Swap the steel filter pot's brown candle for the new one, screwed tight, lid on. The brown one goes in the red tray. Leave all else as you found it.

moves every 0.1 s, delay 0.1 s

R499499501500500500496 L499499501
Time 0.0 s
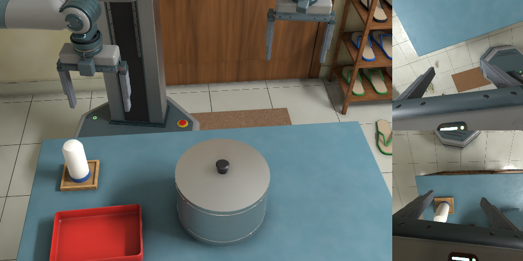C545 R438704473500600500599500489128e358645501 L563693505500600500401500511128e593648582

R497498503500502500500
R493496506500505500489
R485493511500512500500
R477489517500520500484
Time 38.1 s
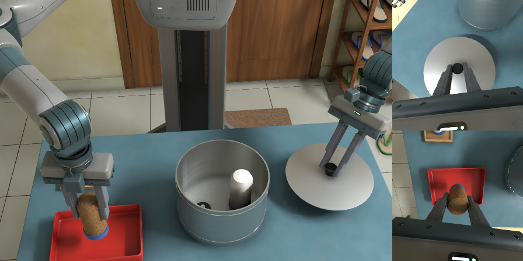C545 R442713398500600500600500493049e391643467 L578726436464587466431500572029e653638522

R499506502
R499515502
R499522501
R499526501
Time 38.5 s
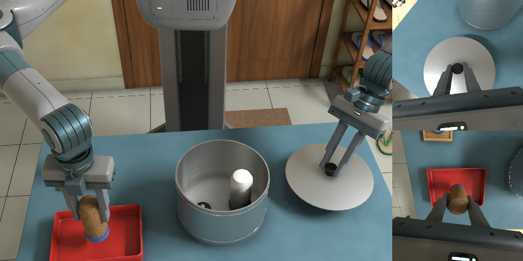C545 R442717398500600500600500493049e391645467 L578726436464587466431500572029e653638522

R500524501
R499518502
R499512502499500500526
hold
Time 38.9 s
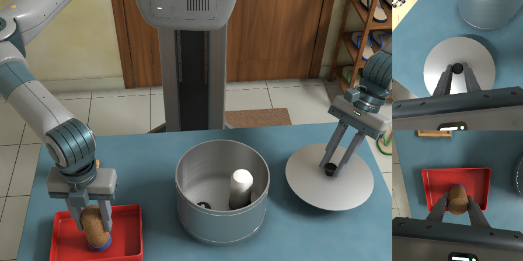C545 R442725398500600500600500493049e391650467 L578726436464587466431500572029e653638522

hold
R499500501
R499499501
R500494501
R500486501
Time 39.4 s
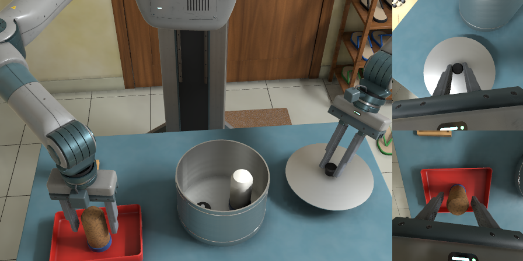C545 R441726398500600500600500493075e391650467 L578726436464587466431500572029e653638522

R500471501
R499459503
R496448508500499500500
R492446517500497500503e487468507
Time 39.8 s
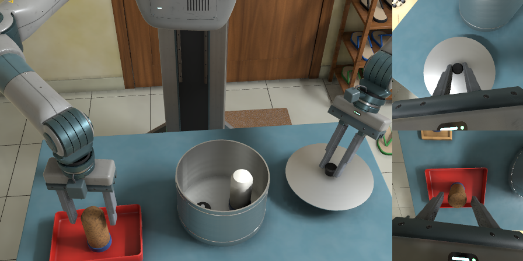C545 R442716398500600500600500493075e391646467 L578726436464587466431500572029e653638522

R486458534500493500500
R480476550501489500500
R476492561501487500500
R474499564501486500504
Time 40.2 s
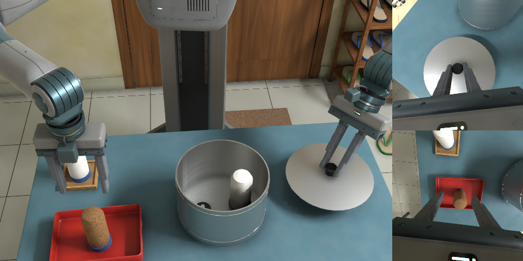C545 R438704408500600499600500500078e381637472 L578726436464587466431500572029e653639522

R475501565501486500500
R475501564501487500500
R477501560501488499500
R479501553501489499500
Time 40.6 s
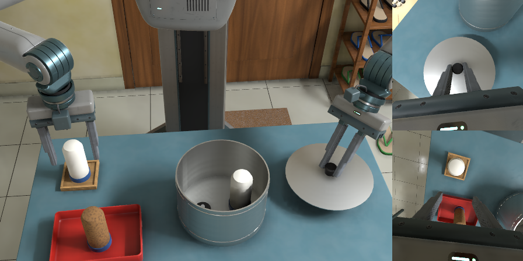C545 R430704429499600499599501516082e364637484 L578726436464587466431500572029e653639522

R484502541502491500500
R490501528502494500503e486500514
R495501515e493498507
hold
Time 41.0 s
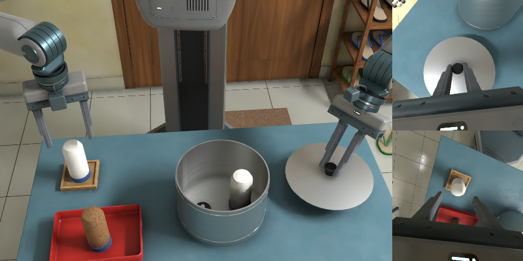C545 R423704445500600499596500528085e354638493 L578726436464587466431500572029e653638522

hold
hold
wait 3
R499504502
R498511504
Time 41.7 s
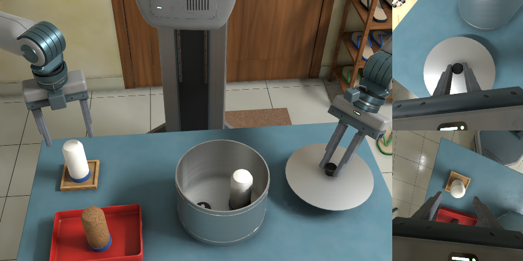C545 R423704446500600500596500528085e353637494 L578726436464587466431500572029e653638522

R498523506
R497533507
R498539506
R498539503
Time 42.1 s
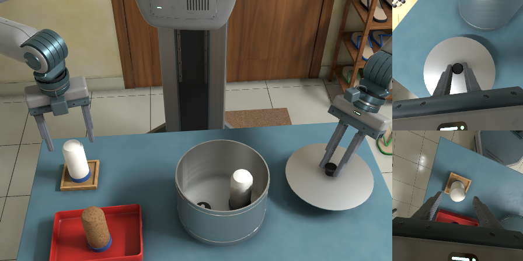C545 R423711447500600500596500528085e352641494 L578726436464587466431500572029e653638522

R499531502
R499522501
R499512501499500500500
R499507501
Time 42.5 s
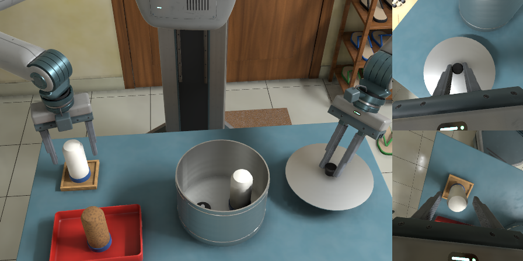C545 R423722448500600501596500528085e352648494 L578726436464587466431500572029e653638522

hold
hold
hold
R500499501500500500460
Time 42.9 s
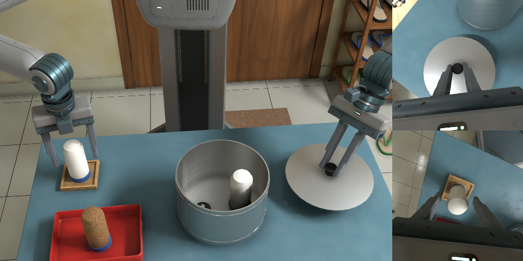C545 R423725448500600500596500528085e352649495 L578726436464587466431500572029e653638522

R500499501500500500460
R500499501500500500460
R499499501500500500460
R499499501500500500490
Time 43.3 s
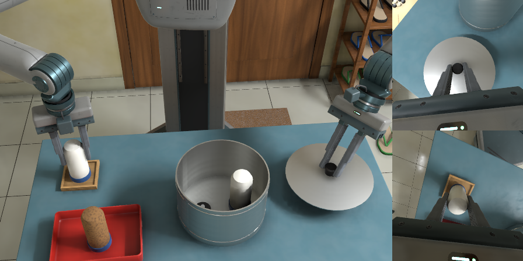C545 R423725448500600500596500528049e352649494 L578726436464587466431500572029e653638522

R499499501500500500490
R499497501500500500490
R499491502
R499480501
R500467501e500482500
R501453500e502473499
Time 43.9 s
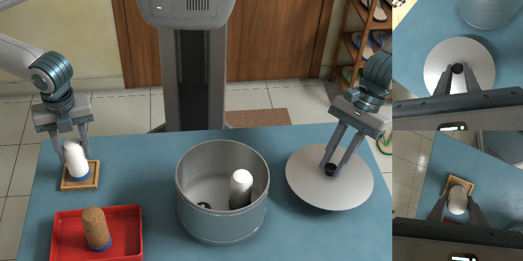C545 R423723448500600500596500528049e352648495 L578726436464587466431500572029e653638522

R503443500
R509438498500498500500
R517437495500497500500
R529444491500495500500
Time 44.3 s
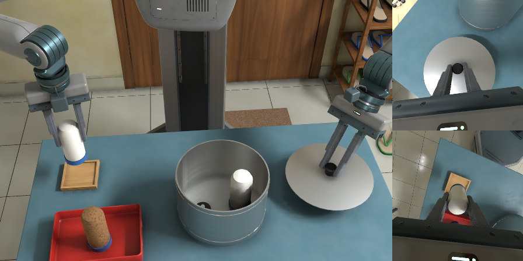C545 R424705447500600500596500529049e353638494 L578726436464587466431500572029e653639522

R541454487500494500500
R550467484500492500500e543478466
R556479481500491500500e550484463
R559489480499491500500e552490464
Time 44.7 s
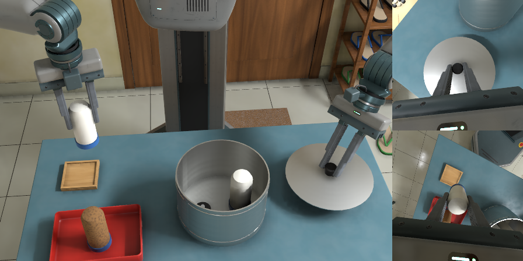C545 R436688443500600500594500535049e363629486 L578726436464587466431500572029e653639522

R561496479499491500500e554496466
R561498479499491499500e557498468
R561499479499490499500e558500471
R561500480499490499500e559501474
